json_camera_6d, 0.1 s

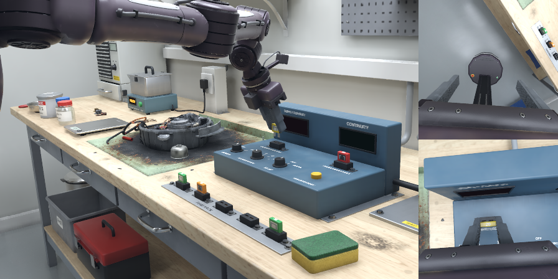R 170 -36 1256, 41 80 43, 53 18 -83, 28. L -392 -209 1039, 6 97 25, 97 0 -23, 110. Camera 1312, -6 -97 -25
{"right": {"position": [0.170, -0.036, 1.256], "rotation": [0.743, -0.567, 0.356, 0.532, 0.178, -0.828], "gripper": 0.028}, "left": {"position": [-0.392, -0.209, 1.039], "rotation": [0.224, -0.253, 0.941, 0.973, 0.002, -0.231], "gripper": 0.110}}

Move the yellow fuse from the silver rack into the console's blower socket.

{"right": {"position": [0.173, -0.032, 1.258], "rotation": [0.741, -0.572, 0.352, 0.532, 0.179, -0.828], "gripper": 0.015}, "left": {"position": [-0.391, -0.209, 1.039], "rotation": [0.224, -0.252, 0.942, 0.973, 0.003, -0.230], "gripper": 0.110}}
